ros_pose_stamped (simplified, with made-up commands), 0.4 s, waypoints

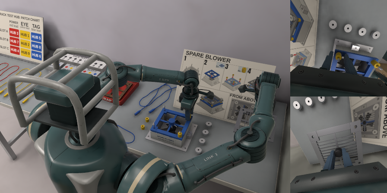R 608 -335 144, 1 1 -100, 97 22 1, 22. L 536 -64 83, 1 0 -100, -98 -21 -1, 34. Base. Camera -224 -486 968, 56 50 -66, 62 -78 -7
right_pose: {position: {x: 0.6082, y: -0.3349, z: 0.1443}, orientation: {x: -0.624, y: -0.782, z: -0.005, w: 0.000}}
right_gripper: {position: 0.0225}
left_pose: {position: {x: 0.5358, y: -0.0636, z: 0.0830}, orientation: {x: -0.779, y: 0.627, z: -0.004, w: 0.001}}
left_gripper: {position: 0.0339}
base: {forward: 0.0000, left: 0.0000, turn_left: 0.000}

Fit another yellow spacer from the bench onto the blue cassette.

right_pose: {position: {x: 0.6076, y: -0.3353, z: 0.1452}, orientation: {x: -0.624, y: -0.781, z: -0.006, w: 0.005}}
right_gripper: {position: 0.0136}
left_pose: {position: {x: 0.5288, y: -0.0492, z: 0.1449}, orientation: {x: -0.779, y: 0.627, z: -0.006, w: 0.001}}
base: {forward: -0.0005, left: -0.0002, turn_left: 0.000}
